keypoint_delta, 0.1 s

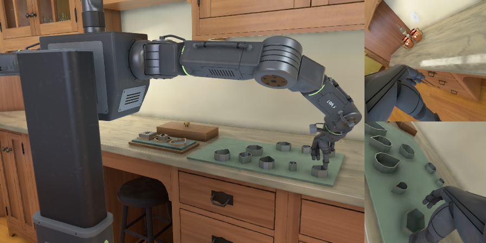R 430 345 900, 0 100 1, 6 -1 100, 60, tips 12 3 104, 20 76 106, 5 75 105, -8 34 55, -18 32 50. L -647 202 1334, 0 100 0, 33 0 -94, 81, tips 13 10 103, 18 -89 104, 3 -90 105, -11 -90 102, -24 -88 86. Base. Camera 403, -1 22 98, 100 3 0

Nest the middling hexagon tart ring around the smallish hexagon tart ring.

R498501501501499495501499504t500500500i500500500m500500500r500500499l500500499 L500500500 B500500500
